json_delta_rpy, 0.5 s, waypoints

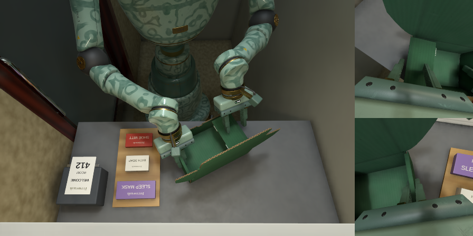R 587 -130 889, 49 9 -87, 19 -98 0, 9. L 534 71 939, 50 5 -86, 12 -99 1, 50. Base. Camera 761 -179 1597, -42 10 -90, 28 96 -2

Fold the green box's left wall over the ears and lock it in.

{"right": {"position": {"x": -1.5, "y": 1.7, "z": -2.9}, "rotation": {"roll": -0.1, "pitch": 0.3, "yaw": 0.4}, "grip": 0.00}, "left": {"position": {"x": 5.8, "y": 8.8, "z": -38.4}, "rotation": {"roll": 0.2, "pitch": 0.1, "yaw": 5.0}, "grip": 0.33}, "base": {"forward": 0.1, "left": 0.0, "turn_left": 0.0}}
